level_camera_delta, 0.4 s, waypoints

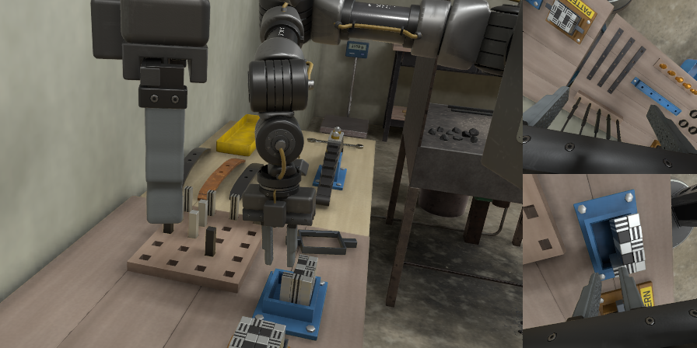R 64 427 717, 10 99 -2, 97 -10 -23, 26. L -58 131 333, 0 100 0, 16 0 -99, 110. Base. Camera 537, 3 36 93, 100 -8 0

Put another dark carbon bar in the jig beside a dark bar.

R395498624502500509500 L500500501 B500500500
